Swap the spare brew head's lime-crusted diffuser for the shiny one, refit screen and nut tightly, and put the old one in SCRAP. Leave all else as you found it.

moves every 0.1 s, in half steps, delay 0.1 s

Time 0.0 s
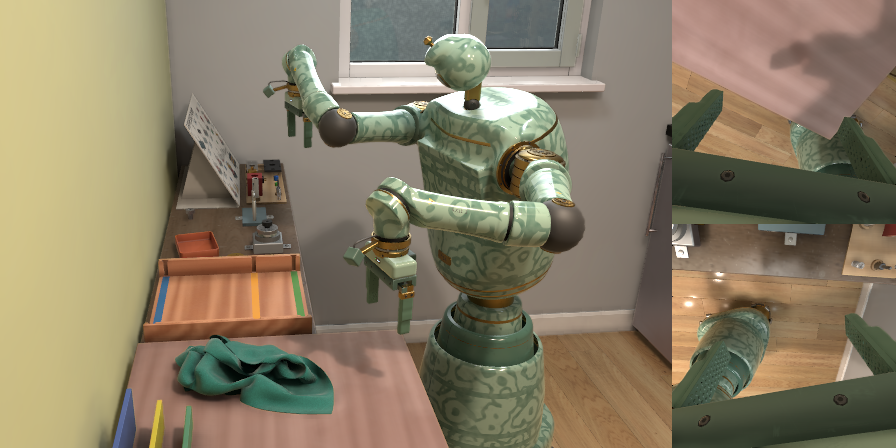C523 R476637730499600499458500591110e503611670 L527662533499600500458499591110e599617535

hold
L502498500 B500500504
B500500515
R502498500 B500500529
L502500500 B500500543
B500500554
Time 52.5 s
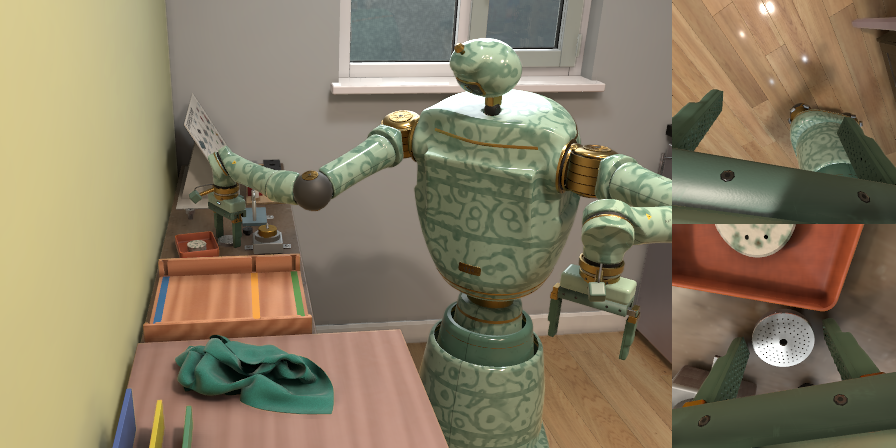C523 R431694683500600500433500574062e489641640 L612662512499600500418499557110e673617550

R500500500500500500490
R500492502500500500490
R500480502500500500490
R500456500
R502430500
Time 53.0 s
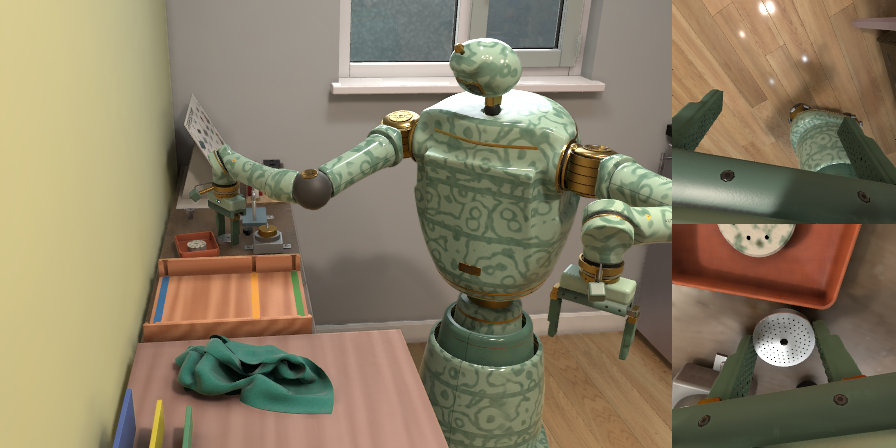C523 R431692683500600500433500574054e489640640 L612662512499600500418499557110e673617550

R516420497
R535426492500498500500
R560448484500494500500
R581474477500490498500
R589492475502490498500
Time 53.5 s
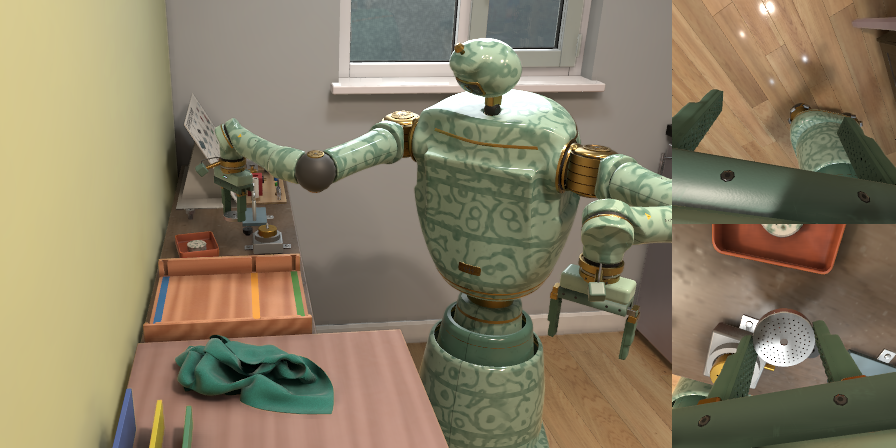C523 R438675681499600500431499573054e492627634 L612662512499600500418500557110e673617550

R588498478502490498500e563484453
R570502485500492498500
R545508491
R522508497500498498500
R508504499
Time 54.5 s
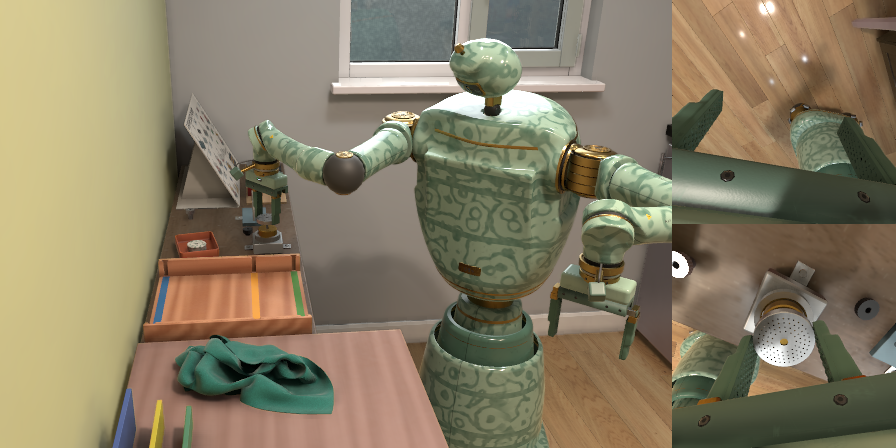C523 R458675676500600500426500567054e507624623 L612662512499600500418499557110e673617550

R500524502
R500520502
R500518502
R500518500
R500510500
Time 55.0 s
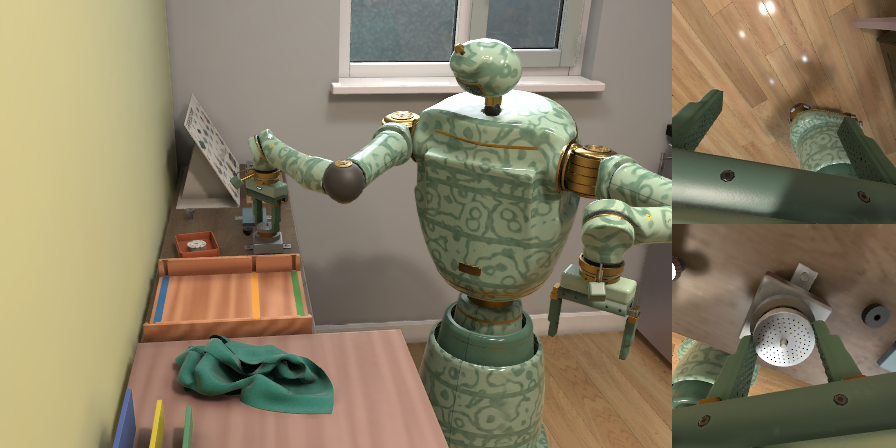C523 R458681676500600500426500567054e507629623 L612662512499600500418499557110e673617550

hold
R500502502
hold
R500502502500500500516
hold
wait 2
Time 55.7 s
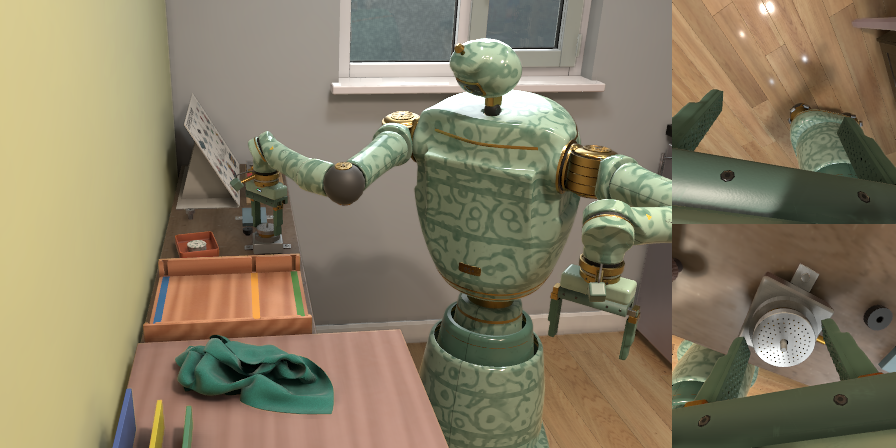C523 R458682676500600500426500567070e507631623 L612662512499600500418499557110e673617550

R500496500
R500486500
R500472502
R497462507
R488460516500500500471
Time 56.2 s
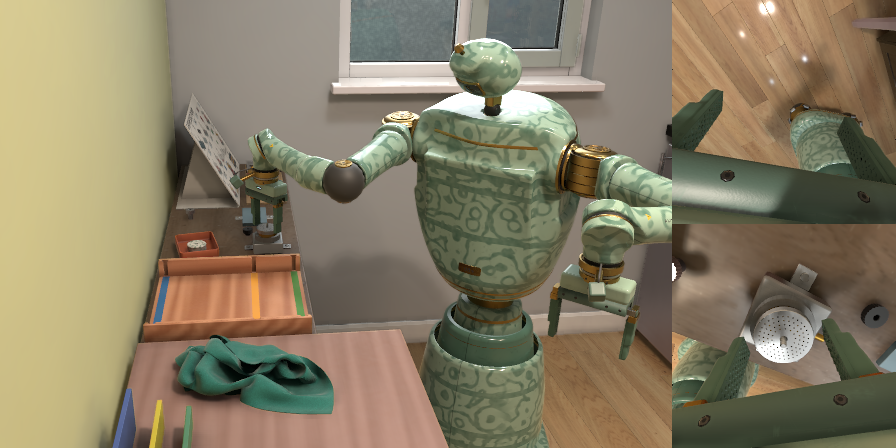C523 R458679676500600500426500567070e507628623 L612662512499600500418499557110e673617550

R472474537
R459492557
R449502571
R447508573
R457526560
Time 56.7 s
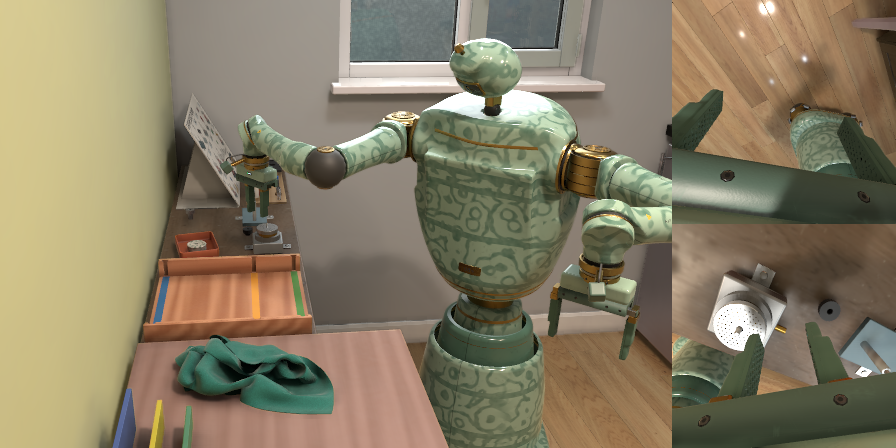C523 R450674687500600500426500567041e495623631 L612662512499600500418499557110e673617550

R470544541e469530535
R483546523
R495534509
R500518502
hold
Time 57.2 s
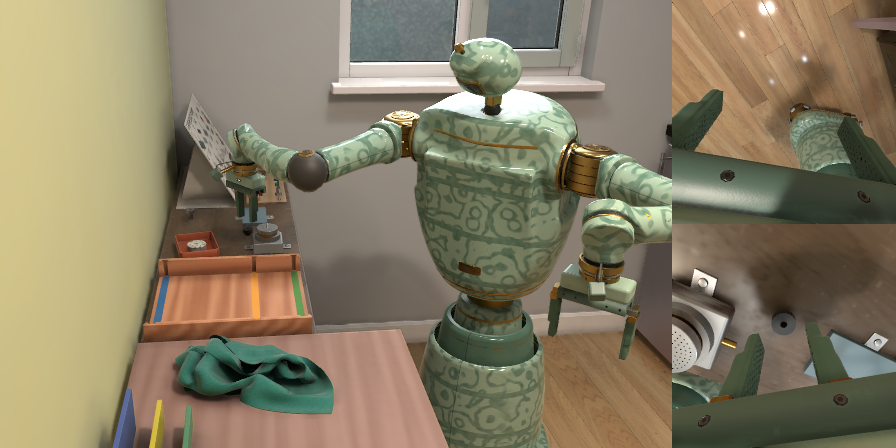C523 R442684697500600500426500567041e487630640 L612662512499600500418499557110e673617550

hold
hold
R500508500
R500520500
R502530500
R502536500
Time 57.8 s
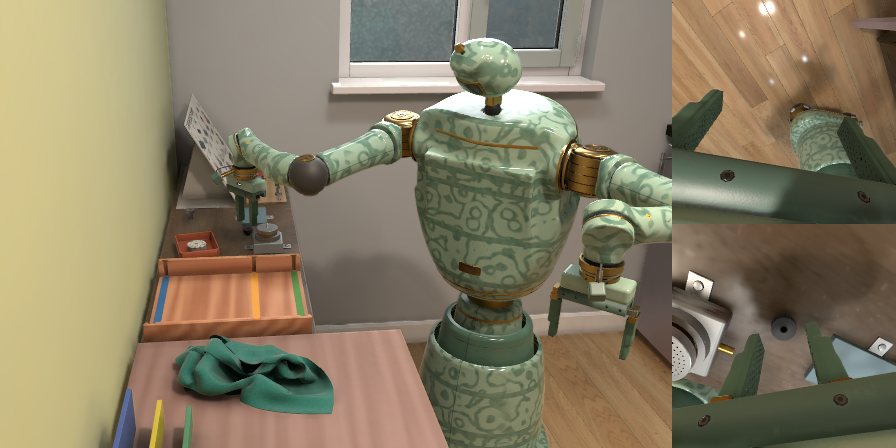C523 R442686697500600500426500567041e487632640 L612662512499600500418499557110e673617550

R500532502
R500522502
R500512502
hold
hold
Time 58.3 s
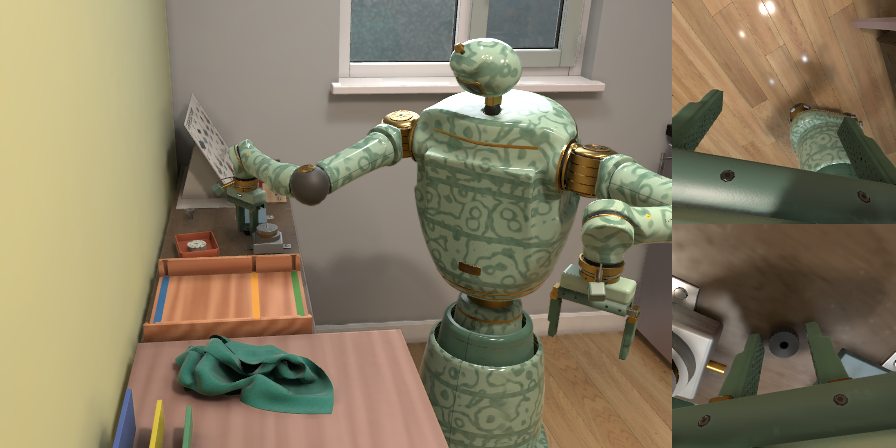C523 R442694697500600500426500567041e488638641 L612662512499600500418499557110e673617550

hold
R502498500500500500460
hold
hold
hold
R500492502
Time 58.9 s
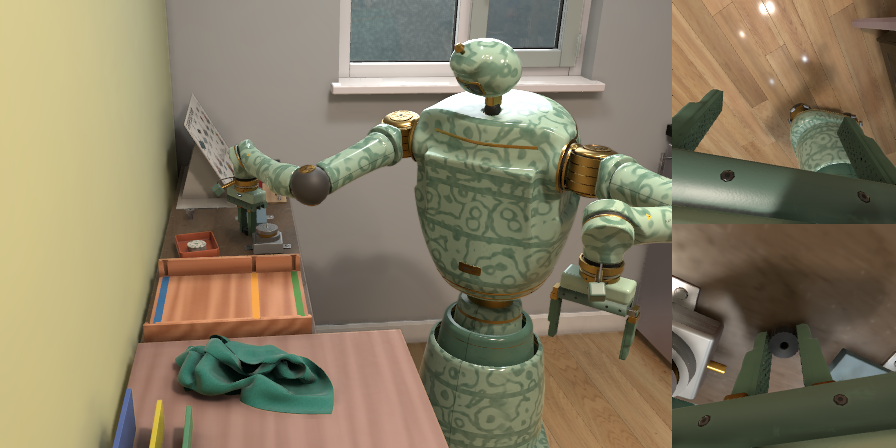C523 R442694697500600500426500567025e488638641 L612662512499600500418499557110e673617550

R500476500
R500452500
R500424500500498500500
R504418497500486500500
R507432493500468500500
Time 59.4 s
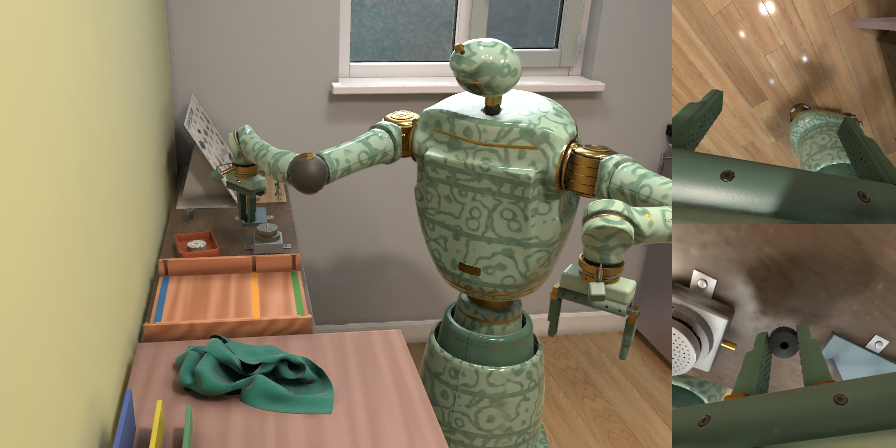C523 R442681697499600500424500566025e487631640 L612662512499600500418499557110e673617550

R510456488500450498500
R512480484500434498500
R515494481500422498500e518456483
R515498481500418500500e518458485
R515498481500418500500e520460485
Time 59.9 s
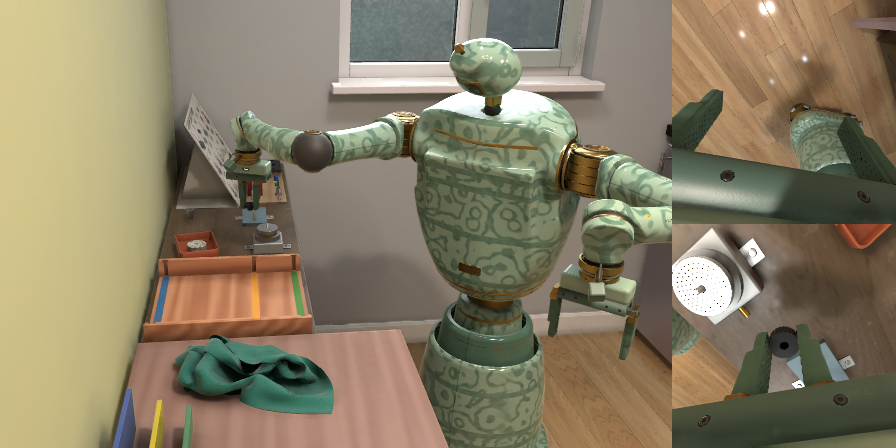C523 R446674693500600499401500515025e489616636 L612662512499600500418500557110e673617550

R515498481502420500500e520466487
R515498481502420500500e520464489
R515500481500420498500
R515500481500418498500
R515500481500420500500
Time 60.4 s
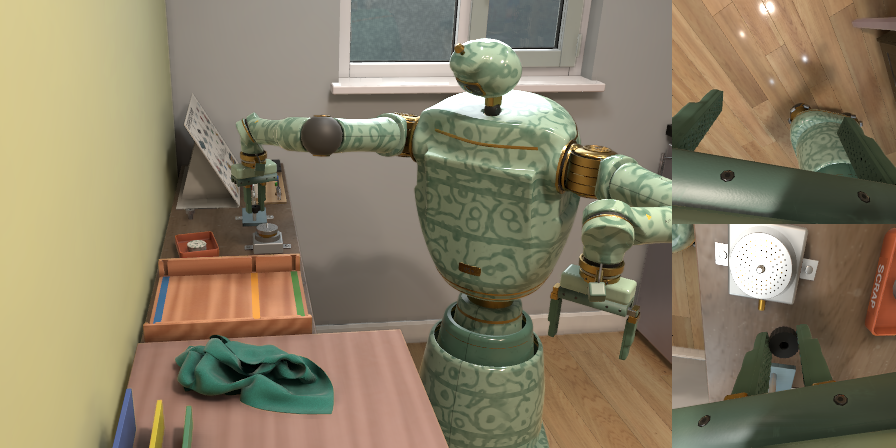C523 R450673687500600500418500443025e494606633 L612662512499600500418499557110e673617550

R515498481500420500500
R517498481500420498500
R515498481500418498500
R515500481500420498500
R515500481500420500500e517458505
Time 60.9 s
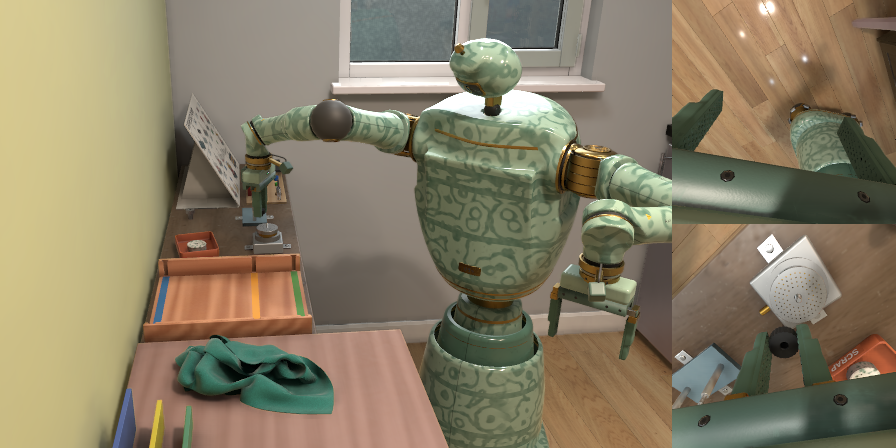C523 R454673682500600500480500402025e500597632 L612662512499600500418499557110e673617550

R515498481498420500500e517458507
R515498481498420498500e515462508
R515500481500422498500e515466508
R512502486500436500500
R509506491500458500500
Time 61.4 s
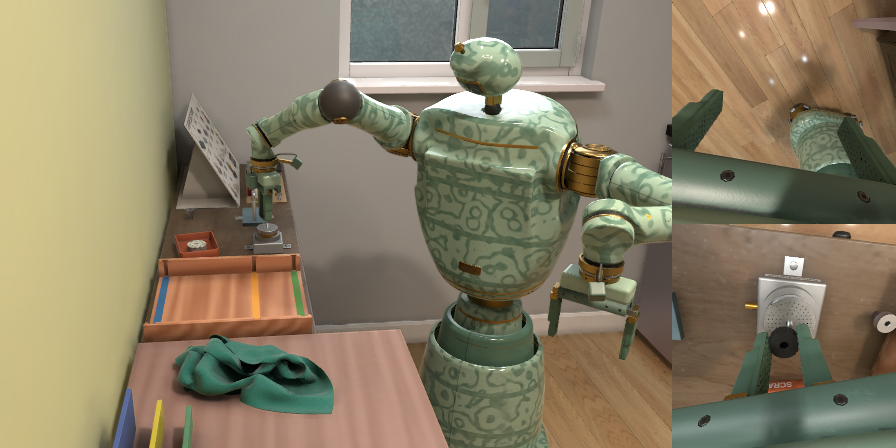C523 R457674677500600500551500414025e504587633 L612662512499600500418499557110e673617550

R505506495500478500500
R502502500500492500500
hold
hold
R500504500
R500510502
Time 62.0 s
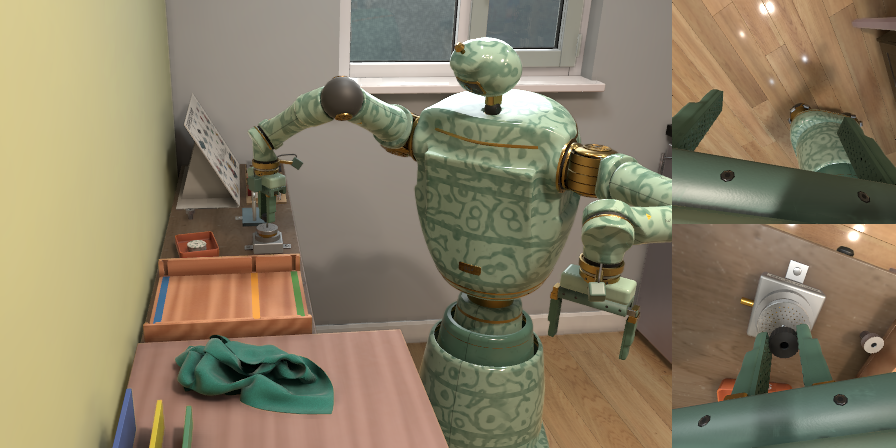C523 R458674676500600500563500422025e505585634 L612662512499600500418499557110e673617550

R500514502
R500514502
R500512502
R500510500
hold
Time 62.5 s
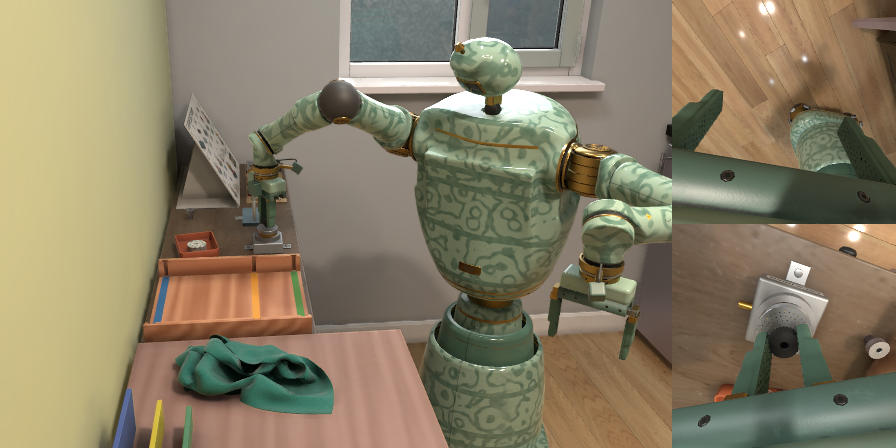C523 R458678676500600500563500422025e504587634 L612662512499600500418499557110e673617550

hold
hold
R500504502500532500500
R500504502500568500500
R500504502502590502500
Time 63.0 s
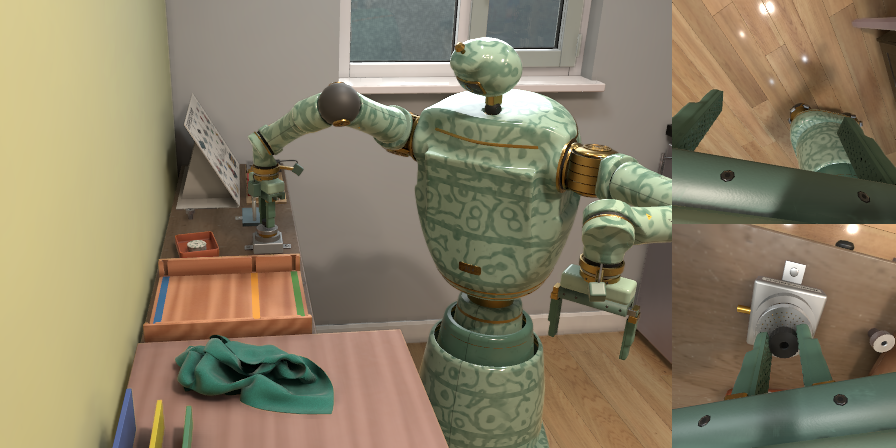C523 R458678676500600500550500413025e504588633 L612662512499600500418499557110e673617550

R500504502502602502500
R500504502500606502500
R500504502500608502500e505544481
R500504502502610502500
R500504502502608502500
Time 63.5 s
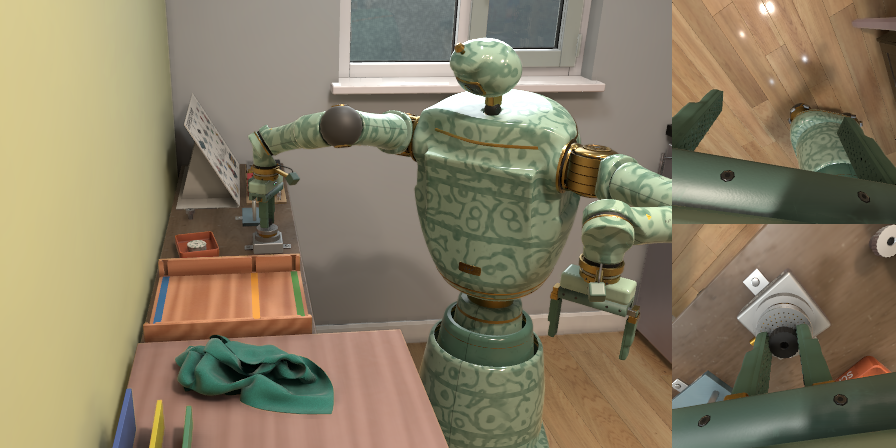C523 R458678676500600499458499409025e505599627 L612662512499600500418499557110e673617550

R500504502502608502500
R500504502502610502500e506546487
R500504502502610502500
R500504502502606502500
R500504502502608502500
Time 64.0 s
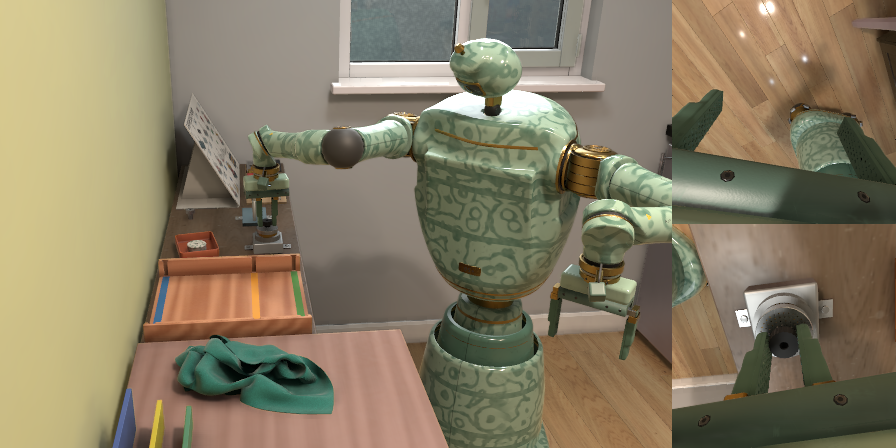C523 R458678676500600499401500485025e506610624 L612662512499600500418499557110e673617550

R500504502502608502500
R500504502502610502500e506544497
R500504502502608502500
R500504502502608502500
R500504502502608502500
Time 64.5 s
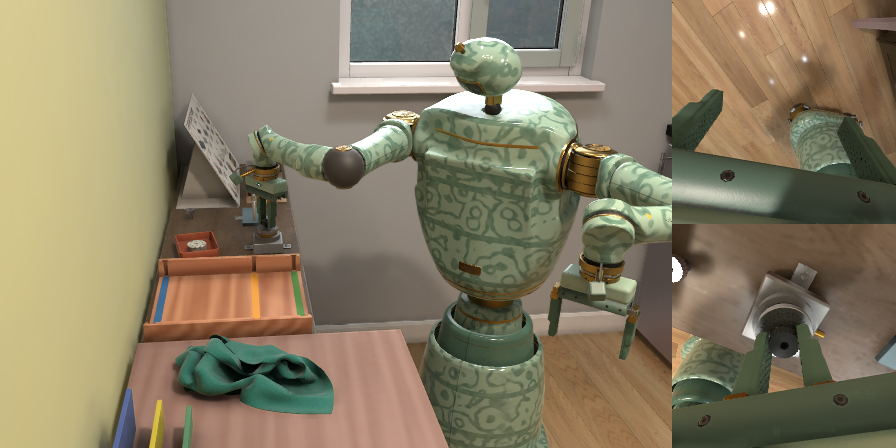C523 R458678676500600499434501575025e507621623 L612662512499600500418499557110e673617550

R500504502502608502500
R500504502502608502500
R500504502502608502500e503544504
R500504502502608502500
R500504502502608502500
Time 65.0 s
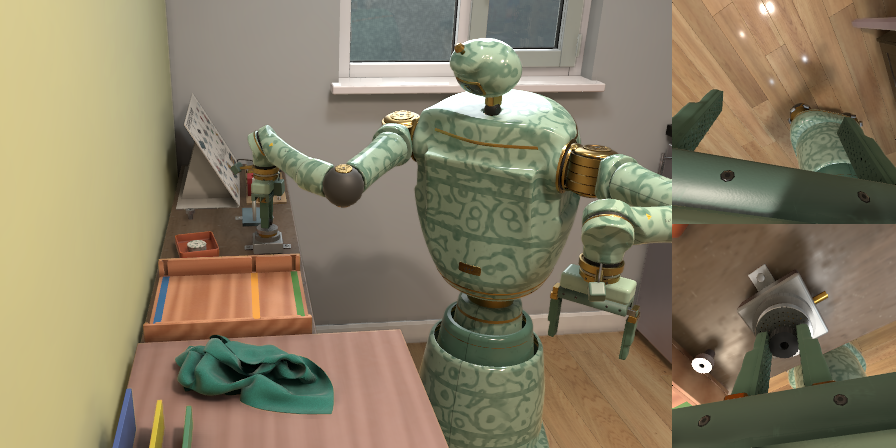C523 R458678676500600499527501596025e507632624 L612662512499600500418499557110e673617550

R500504500502606502500
R500502500502604502500
R500502500502592502500
R500502500502558500500
hold
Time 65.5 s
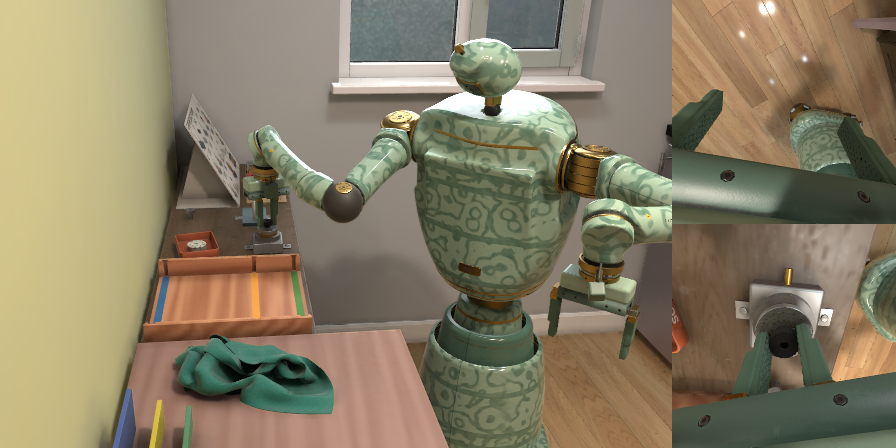C523 R458678676500600499592501540025e507643627 L612662512499600500418499557110e673617550

R500502500502504500500
hold
R500502500502500500512
R500502500502492500500
R500500500502478500500
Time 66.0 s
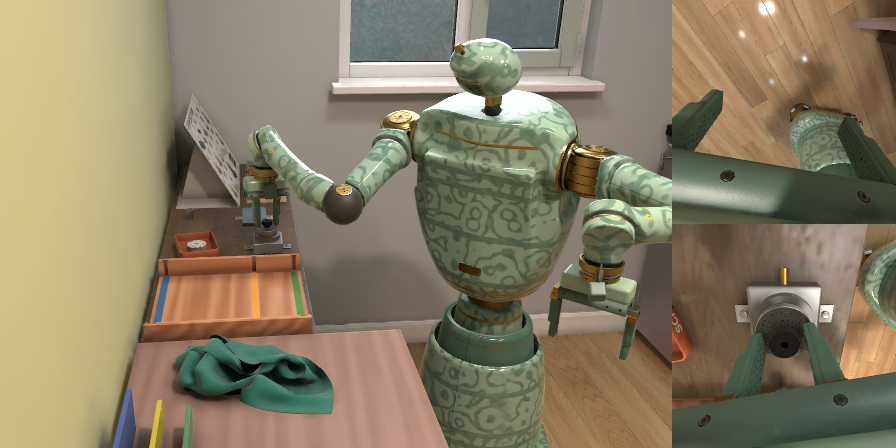C523 R458679676500600499593501537037e507644627 L612662512499600500418499557110e673617550

R500498502502446500500e503472491
R500496502500414500500
R502498500500400498500
R502500500502400498500
R500498500500398500500
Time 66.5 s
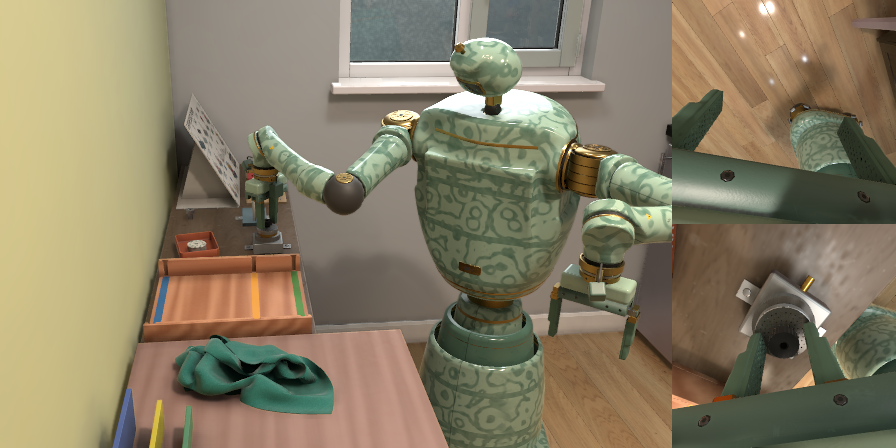C523 R458679676500600500551500586037e507637625 L612662512499600500418499557110e673617550

R500498502500396500500
R500498502500398500500e499456492
R500500500500398498500
R500498500502398498500
R500498502502398500500
